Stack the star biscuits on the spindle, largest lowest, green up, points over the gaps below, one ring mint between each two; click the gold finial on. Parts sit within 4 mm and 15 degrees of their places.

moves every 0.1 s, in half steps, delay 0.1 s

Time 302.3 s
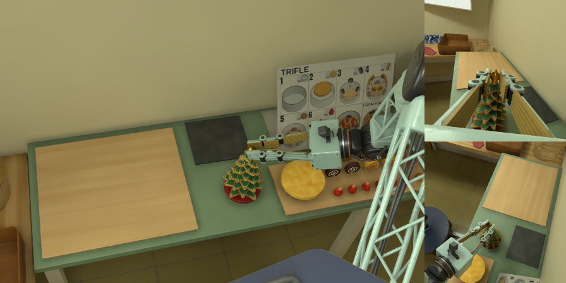C553 R549804470406533510511500599023e614667417

R497516501
hold
hold
hold
R500508500
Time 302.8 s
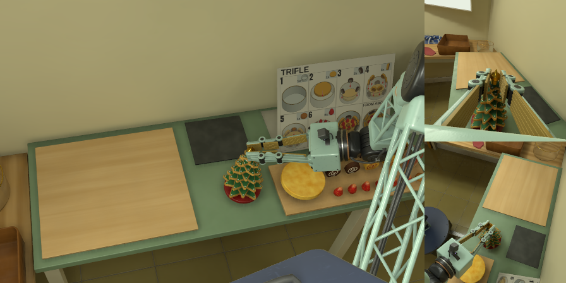C553 R548805470406532510511500599023e614668419

R500506500
R500502500
R500498500
hold
R503498499
hold
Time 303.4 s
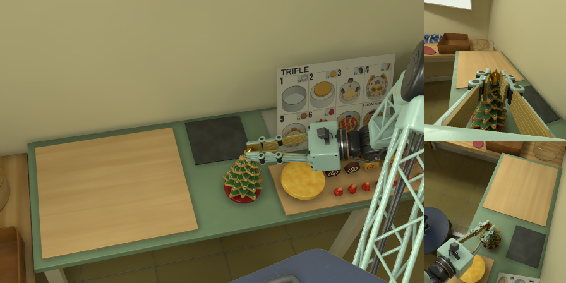C553 R548804470406533510511500599023e614667418

hold
R500500500500500500540
R500500500500500500540
R500500500498500499540
R503500499498500499540
R503500499500500500531
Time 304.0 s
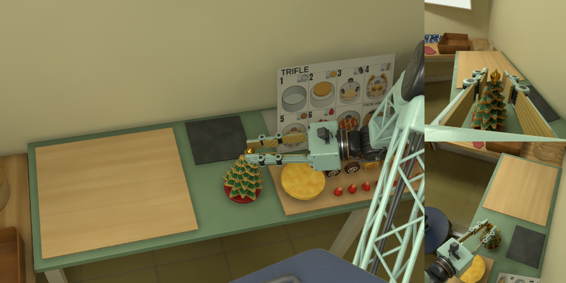C553 R549804470406534510511501599053e614667418

R503496499
R510486499
R520470499
R538448496
R549428494
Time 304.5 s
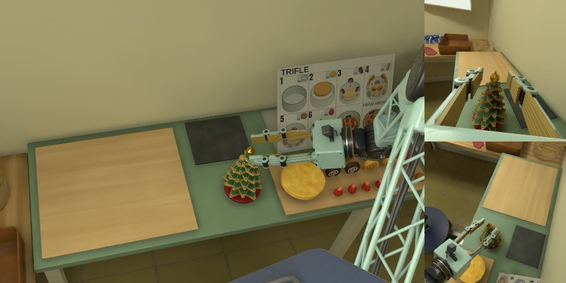C553 R553799470406533510511500599069e616663413

R558416492
R557418494
R543438497
R530458498
R512482500
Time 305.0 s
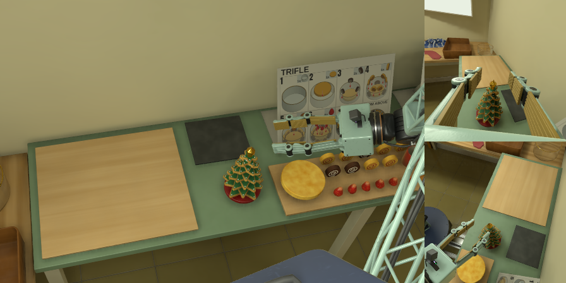C553 R565781468407534511511500599070e619653400

R504494500
hold
hold
hold
hold
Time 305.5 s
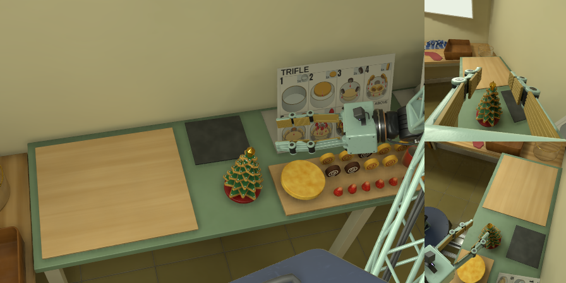C553 R566780468406534510511500599070e619653400

hold
hold
hold
hold
hold
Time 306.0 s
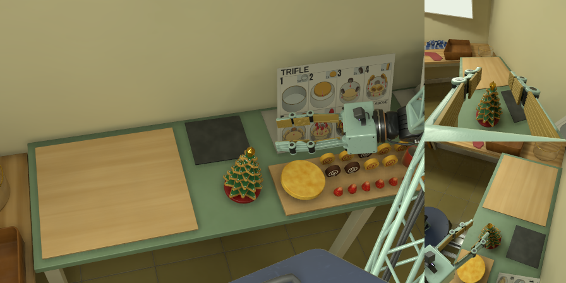C553 R566780468406533510511500599070e619653400

hold
hold
hold
hold
hold
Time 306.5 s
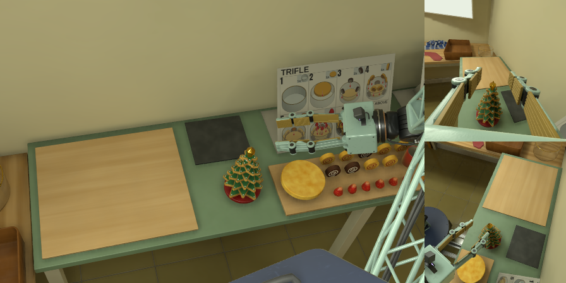C553 R566780468406533510511500599070e619653400

done
